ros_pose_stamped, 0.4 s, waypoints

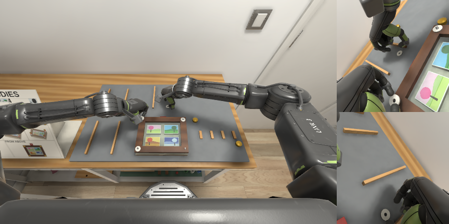R 533 1 40, -1 -1 -100, 87 49 -1, 19, tips 17 23 107, 17 71 108, 6 44 74, -10 40 66, -21 39 59. L 425 124 67, -1 0 -100, -86 51 1, 7, tips 18 -30 107, 18 -61 109, 6 -45 64, -10 -42 57, -22 -41 52. Base. Head 0 54. Camera 97 1 570, 59 0 -81, 0 -100 0
right_pose: {position: {x: 0.5328, y: 0.0014, z: 0.0399}, orientation: {x: -0.507, y: -0.862, z: 0.004, w: 0.001}}
right_gripper: {position: 0.0194}
right_thumb: {thumb_x: 0.0167, thumb_y: 0.0228, thumb_z: 0.1067}
right_index: {index_x: 0.0173, index_y: 0.0708, index_z: 0.1082}
right_middle: {middle_x: 0.0064, middle_y: 0.0437, middle_z: 0.0737}
right_ring: {ring_x: -0.0099, ring_y: 0.0404, ring_z: 0.0661}
right_little: {little_x: -0.0215, little_y: 0.0385, little_z: 0.0591}
left_pose: {position: {x: 0.4246, y: 0.1242, z: 0.0674}, orientation: {x: 0.497, y: -0.868, z: -0.002, w: 0.003}}
left_gripper: {position: 0.0075}
left_thumb: {thumb_x: 0.0177, thumb_y: -0.0301, thumb_z: 0.1075}
left_index: {index_x: 0.0178, index_y: -0.0606, index_z: 0.1089}
left_middle: {middle_x: 0.0065, middle_y: -0.0446, middle_z: 0.0644}
left_ring: {ring_x: -0.0097, ring_y: -0.0418, ring_z: 0.0575}
left_little: {little_x: -0.0218, little_y: -0.0414, little_z: 0.0520}
base: {forward: 0.0000, left: 0.0000, turn_left: 0.000}
head: {pan: -0.003, tilt: 0.942}

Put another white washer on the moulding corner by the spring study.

right_pose: {position: {x: 0.5338, y: 0.0010, z: 0.0308}, orientation: {x: -0.507, y: -0.862, z: 0.004, w: 0.001}}
right_gripper: {position: 0.0193}
right_thumb: {thumb_x: 0.0167, thumb_y: 0.0229, thumb_z: 0.1067}
right_middle: {middle_x: 0.0064, middle_y: 0.0437, middle_z: 0.0738}
right_ring: {ring_x: -0.0099, ring_y: 0.0405, ring_z: 0.0657}
right_little: {little_x: -0.0207, little_y: 0.0384, little_z: 0.0584}
left_pose: {position: {x: 0.4267, y: 0.1231, z: 0.0672}, orientation: {x: 0.497, y: -0.868, z: -0.002, w: 0.003}}
left_gripper: {position: 0.0000}
left_thumb: {thumb_x: 0.0172, thumb_y: -0.0341, thumb_z: 0.1051}
left_index: {index_x: 0.0189, index_y: -0.0540, index_z: 0.1058}
left_middle: {middle_x: 0.0065, middle_y: -0.0447, middle_z: 0.0644}
left_ring: {ring_x: -0.0099, ring_y: -0.0413, ring_z: 0.0580}
left_little: {little_x: -0.0214, little_y: -0.0414, little_z: 0.0518}
base: {forward: -0.0001, left: -0.0001, turn_left: 0.000}
head: {pan: 0.000, tilt: 0.941}
